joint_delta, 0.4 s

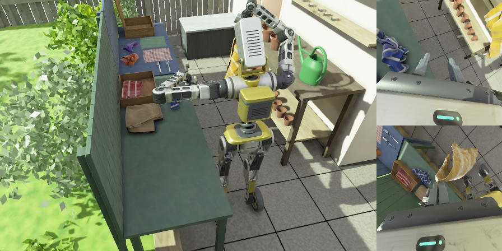R joints 125 21 -74 74 110 -105 96, 445 -59 1375, 26 23 -94, -52 -79 -33, 2. L joints 65 87 -71 129 84 -41 7, 424 250 1058, 54 -45 -71, -59 -80 6, 45. Torso joints 482. Base. Camera -1186 596 2112, 74 -13 -66, -20 -98 -3

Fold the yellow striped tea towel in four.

R499499499497499500499498 L500498500498501499499500 B448500499
